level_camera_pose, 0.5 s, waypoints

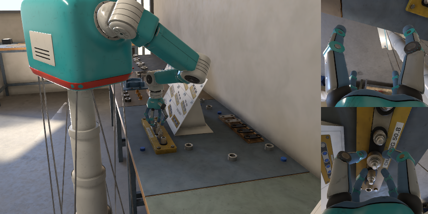R -24 539 1285, 0 100 0, -93 0 37, 45, tips 0 -29 123, 29 0 123, 0 30 123, -30 0 123. L -234 375 1505, -1 100 -1, 95 1 -30, 126, tips 0 73 123, 73 0 123, 0 -73 123, -73 0 123. Base. Camera 597, 0 34 94, 100 1 0
R494635571500600500407500537045t500500500i500500500m500500500r500500500 L441594626499600499595501470126t500500500i500500500m500500500r500500500 B500500500

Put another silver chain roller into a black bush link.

R504625553500600499410501543047t500499500i502500500m500501500r499500500
